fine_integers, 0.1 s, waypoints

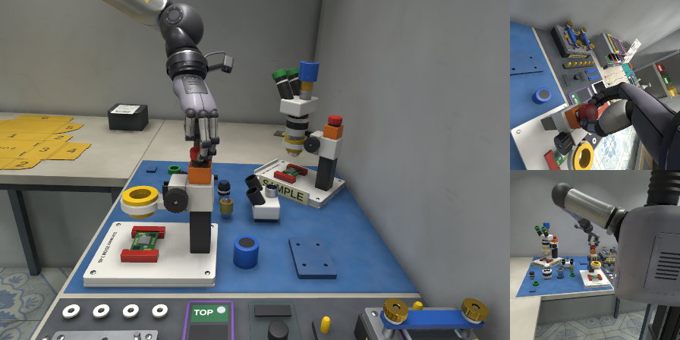R 216 -574 214, -2 4 -100, -78 -62 -1, 27, tips 12 20 104, 19 59 105, 5 60 105, -9 37 47. Base. Camera -253 -767 413, 89 19 -42, 24 -97 7
21636,-57357,21382,-28062,13512,540,2709,1191,2011,10407,1943,5937,10489,539,6024,10539,-910,3652,4716,0,0,0

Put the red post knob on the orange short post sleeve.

21679,-57394,21305,-27493,14573,526,3673,1242,1455,10427,1973,6483,10505,546,6608,10561,-914,3659,4719,0,32,3
